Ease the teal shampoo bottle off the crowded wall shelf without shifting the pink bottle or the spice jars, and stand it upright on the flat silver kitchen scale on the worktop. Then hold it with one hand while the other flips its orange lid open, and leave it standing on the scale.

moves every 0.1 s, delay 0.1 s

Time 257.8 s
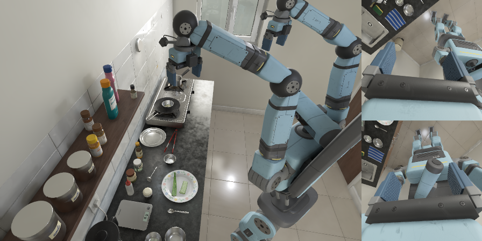C541 R605598488500600500581500559094e693599491 L504598416500600500581500559094e593599413

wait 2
L497501499499501501500
L493502496497503503500
L489504493495506505500
L485504491492508506500
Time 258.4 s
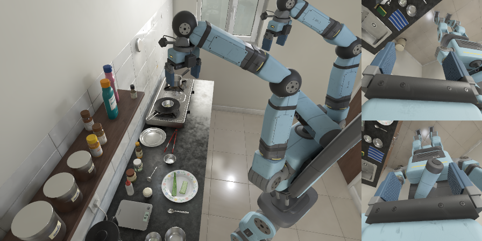C541 R605598488500600500581500559094e693599491 L502599415497600497583504556094e592599413

L481504489490510508500
L476504486487513509500e498500501
L473503483484515509500e497500500
L470502480480518509500e496501502
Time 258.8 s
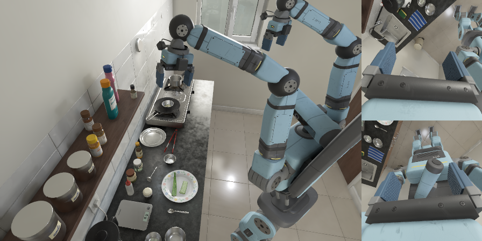C541 R605598488500600500581500559094e693599491 L493600409483597482590523538094e591599414

L468499478476521509500e497502504
L466495477472524508500e496502504
L465490478468526506500e496502505
L464486480463527503500e495501505
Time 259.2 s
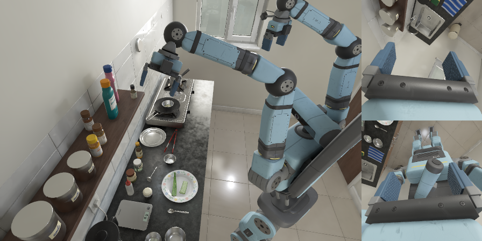C541 R605598488500600500581500559094e693599491 L479599399462582457592540495094e589599415

L464482484459529500500e495501505
L463479489455530497500e495502506
L463476496451530495500e495503506
L464476504447529493500e495503506
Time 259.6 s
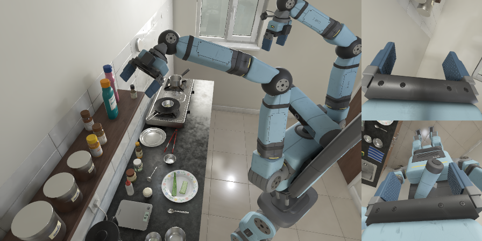C541 R605598488500600500581500559094e693599491 L463591393439548437577515438094e586600417

L465477513444528490500e495503506
L467479522442527488500e495502506
L469484530440526487500e495502506
L471491537439524487500e494503506
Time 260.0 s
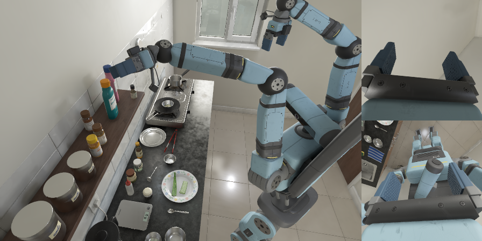C541 R605598488500600500581500559094e693599491 L448581400417507444542442430094e584601419

L474500542439523487500
L477508545439522487500
L481516547440521488500
L485524546442520490500
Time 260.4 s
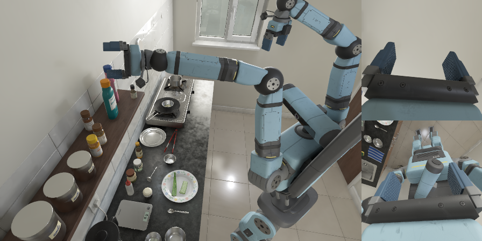C541 R605598488500600500581500559094e693599491 L437582418403490479511401499094e581602421

L490530544445520491500e495503507
L494535541448520492500e495501503
L498537535452520493500e495501502
L502538529457519493500e496502502
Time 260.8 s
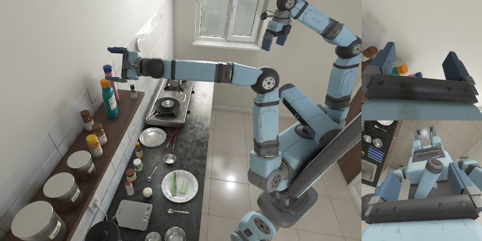C541 R605598488500600500581500559094e693599491 L433596437401501514510430571094e579603424

L504538523462518494500e496502502
L505535519467517495500e496502503
L506532515471515496500
L506528511476513496500
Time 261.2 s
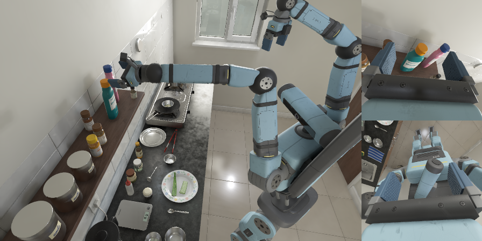C541 R605598488500600500581500559094e693599491 L435612446409523533528476593094e577604425

L505522508482511496500
L504516505487508497500
L503511502492505499500
L502505501496503499500
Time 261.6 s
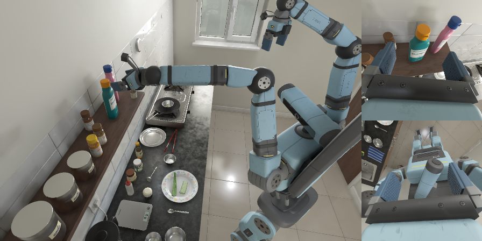C541 R605598488500600500581500559094e693599491 L437621450415536539541498591094e576605426

L501501500
L500500500500500500500
L500500500
hold
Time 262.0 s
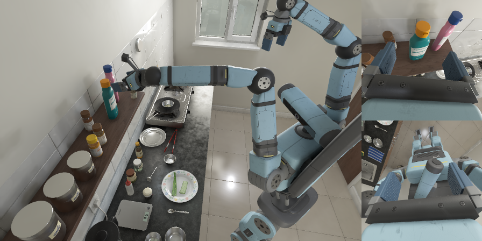C541 R605598488500600500581500559094e693599491 L437622450416537540543500590094e576605426

L495501502500500500476
L485504507e485510517
L474508513e475519529
L466511519e468521525
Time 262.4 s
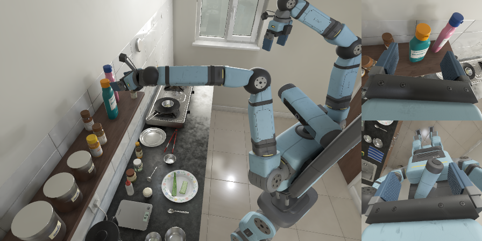C541 R605598487500600500581500559094e693599491 L433623451416537540543500590073e573607429

L465511518e467518514
L470509514e471515507
L476506510e475513505
L480504509e477513504
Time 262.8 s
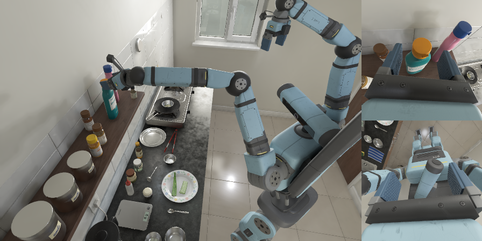C541 R604598488500600500581500559094e693599491 L419627459416538539543500590070e559615436

L481504510e478513503
L482505510
L485505508
hold
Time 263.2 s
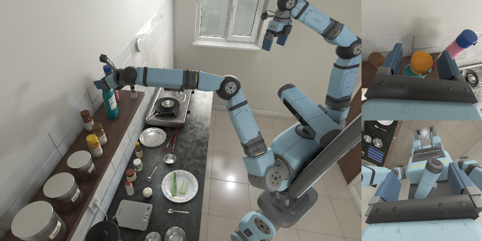C541 R605598488500600500581500559094e693599491 L411629462416538540543500590070e549621438

hold
L502497499500500500463
hold
hold
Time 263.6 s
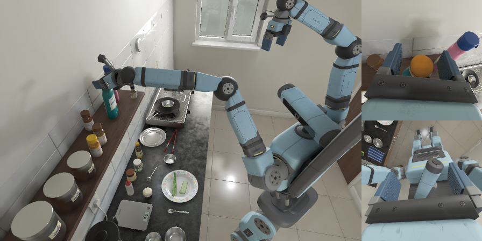C541 R605598488500600500581500559094e693599491 L410629463416538539543500590070e548622438

hold
hold
hold
hold
L499501500501500501504
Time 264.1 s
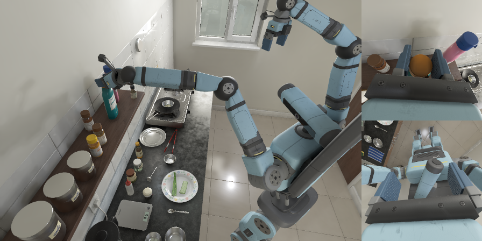C541 R605598488500600500581500559094e693599491 L410629463416538539543500590040e548622439

hold
L499502500500500500500
hold
hold
hold
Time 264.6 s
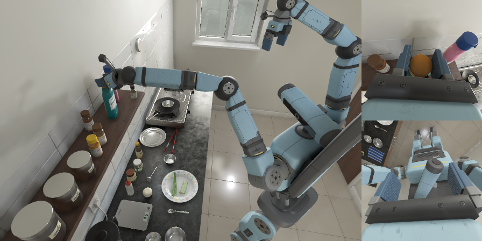C541 R605598488500600500581500559094e693599491 L410629463416537539543500590040e548622438

Le499503505
Le499512516
Le498521526
Le496526529
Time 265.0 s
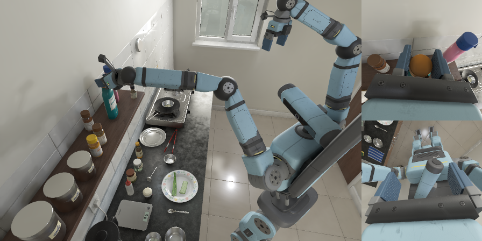C541 R605598488500600500581500559094e693599491 L410629463416537540543499590040e548624441

Le494528528
Le492530526
L498502500e490532524
Le488534521
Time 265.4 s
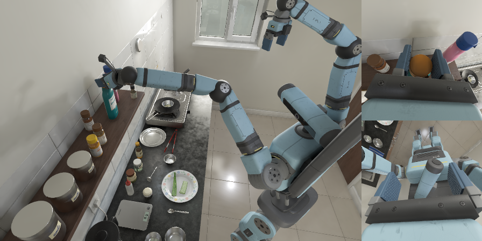C541 R605598488500600500581500559094e693599491 L410629463416537540543500590040e545635453

Le486535518
Le485536515
Le483536512
Le481537509
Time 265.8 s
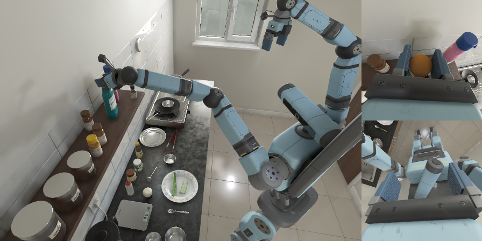C541 R605598488500600500581500559094e693599491 L410629463416537540543499590040e540649460

Le479537505
Le479537502
Le478536498
Le476536494
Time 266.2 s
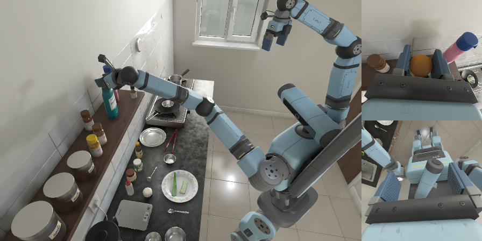C541 R605598488500600500581500559094e693599491 L410629463416537540543500590040e531665463

Le477535491
Le477533488
Le475531484
L499498500e477523482
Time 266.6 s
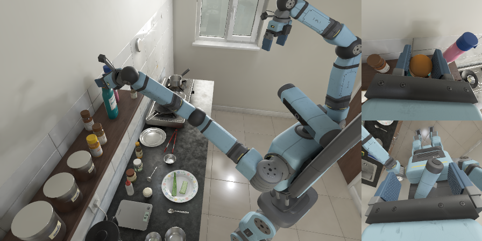C541 R605598488500600500581500559094e693599491 L410629463416537540542499591040e521679459

L501488500e487505486
L507480499
L525480496
L541486494
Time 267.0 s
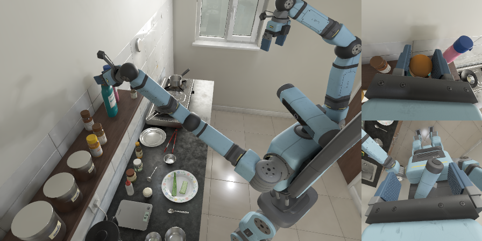C541 R604598488500600500581500559094e693599491 L411624462416538540543500590040e515682453

L551493493
L554498492
L553501491
L550506489500499500500
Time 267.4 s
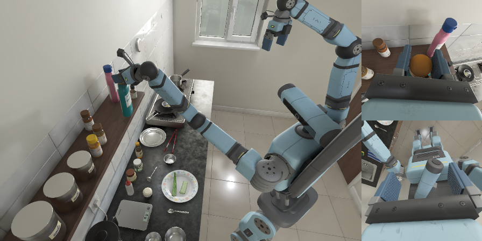C541 R605598488500600500581500559094e693599491 L431622460416537540543500590040e522687462

L545517486500496500500e518525518
L535530483500494500500e517534516
L518542483500491500500
L502550482500489499500
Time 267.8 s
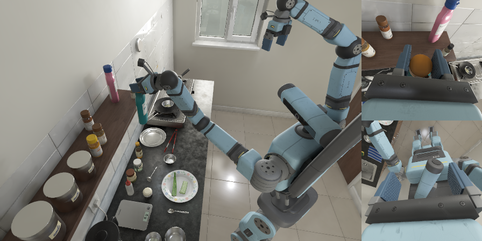C541 R605598488500600500581500559094e693599491 L450629454414537535538500592040e530698469

L495554482500489499500
L494555481500489500500
L496553482500489500500
L498551482500489500500
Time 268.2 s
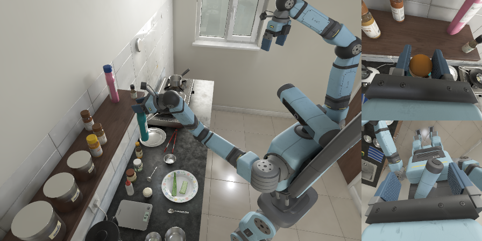C541 R604598488500600500581500559094e693599491 L449655445409537519521500598040e532720469

L498550482500489500500
L497551482500489499500
L496552482500489499500
L494552482500489500500
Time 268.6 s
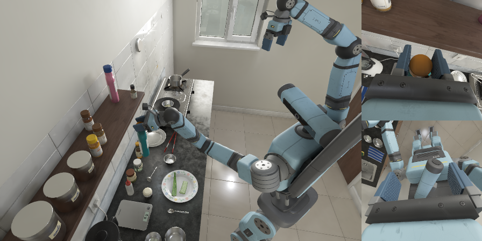C541 R605598488500600500581500559094e693599491 L448677437407537504504500600040e538740465

L493551482500489500500
L492550482500489499500e519533489
L490550482500489499500
L489549482500490500500
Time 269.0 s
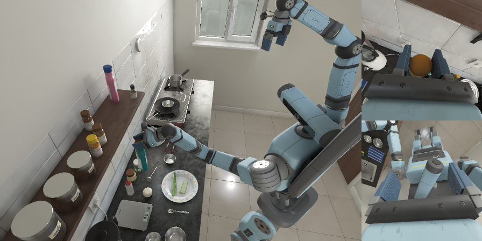C541 R604598488500600500581500559094e693599491 L444700429408537489488500599040e546758460

L486549482500490500500
L484549482500490499500
L482547482500490499500
L481546482500491500500
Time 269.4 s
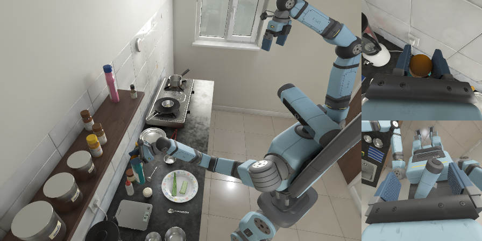C541 R604598488500600500581500559094e693599491 L437722421411537475473500596040e552769453

L480545482500491500500
L479545482500491499500
L478546482500491499500
L478546483500491499500
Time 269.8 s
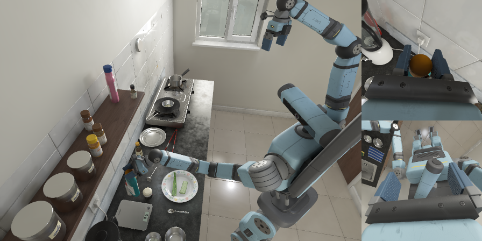C541 R605598488500600500581500559094e693599491 L428743413415537462459500591040e552775447

L480546484500492500500
L482546485500493500500
L486544488500494499500
L491541492501495499500
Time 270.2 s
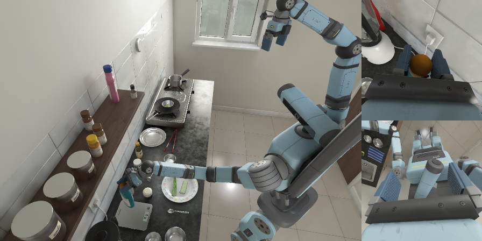C541 R604598488500600500581500559094e693599491 L419764406420537452449500586040e550779441

L496541497
L499538499
L500531500
L500521500
